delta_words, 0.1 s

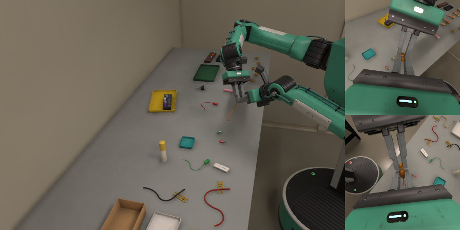R 242 643 1063, 11 76 -64, -90 -20 -39, 13. L 256 629 1039, -44 59 68, 88 12 46, 10. Camera 832, -4 55 83, 100 7 0

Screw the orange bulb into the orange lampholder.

R right 0 close 13 L near 1 tipnear 9 cw 11 tipleft 13 close 4
